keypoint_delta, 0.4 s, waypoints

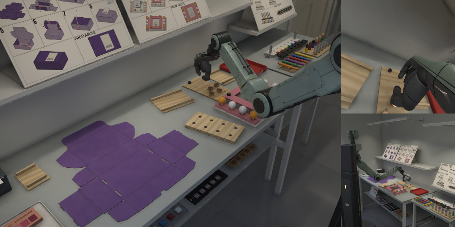R 135 756 1399, 0 100 0, -36 0 93, 14, tips 22 33 128, 24 80 130, 8 52 89, -13 48 80. Base. Camera 1623, -1 57 82, 100 2 0

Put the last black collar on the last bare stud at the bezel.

R451514549498500498503499509t500499501i500500500m500500500r500500499 B500500500
